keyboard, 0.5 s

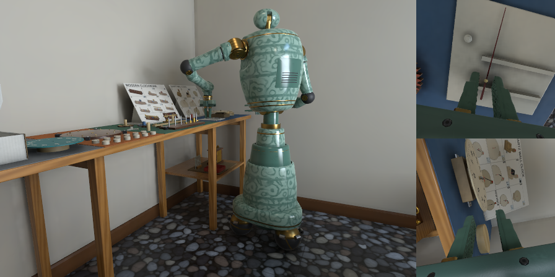R 303 108 2090, -95 6 29, -5 -100 3, 30. L -4 157 1906, 0 100 0, 88 0 -47, 20. Base. Camera 983, 0 17 99, 100 2 0

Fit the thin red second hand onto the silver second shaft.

L> r3 s1 x20
